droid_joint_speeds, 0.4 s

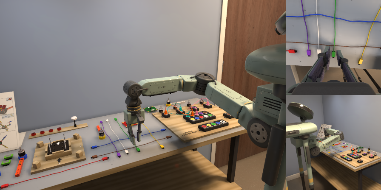R joints 4 104 -87 95 -76 92 -92, 603 372 53, 0 0 -100, 5 -100 0, 19. Torso joints 591. Base. Camera -172 634 539, 88 -35 -31, -38 -92 -5

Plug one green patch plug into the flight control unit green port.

[0.02, -0.05, -0.12, 0.15, -0.06, -0.14, 0.23, 0.84, 0.001, 0.000, 0.000, 0.000]
